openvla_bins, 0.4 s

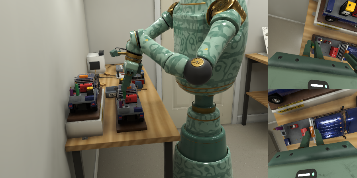R -30 -28 1231, -26 92 29, -8 -32 94, 20. L -42 -6 1035, -29 91 28, -10 -32 94, 13. Base. Camera 1348, -6 -94 -33

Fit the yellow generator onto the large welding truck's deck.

125 100 179 130 156 134 54 141 125 162 129 130 127 21 128 128 128
